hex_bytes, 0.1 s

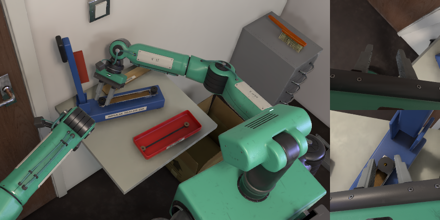R -100 1123 853, -27 81 -52, -89 -1 45, 36. L -217 1038 577, -41 91 10, 24 1 97, 46. Base. Camera 1216, 10 80 59, 99 -12 0

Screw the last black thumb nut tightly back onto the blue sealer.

8078048047E27EF84BD038047FE806800800800957800800800
